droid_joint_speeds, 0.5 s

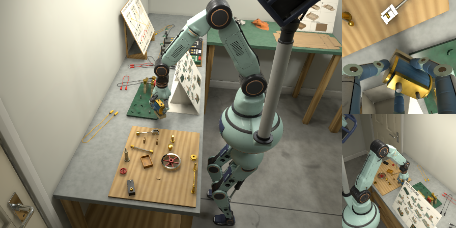R joints -5 23 117 0 35 58, 426 39 964, 0 1 -100, 61 -79 0, 41, tips 0 -27 145, 26 15 146, -24 14 146. Torso joints 314. Base. Camera 266 1120 1853, 8 -76 -65, -99 -12 3

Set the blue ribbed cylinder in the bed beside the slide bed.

[-0.01, 0.21, -0.48, -0.02, 0.26, 0.54, 0.82, 0.000, 0.000, 0.000, 0.000, 0.000, 0.000, 0.000, 0.000, 0.000, 0.000, 0.000, 0.000, 0.000]
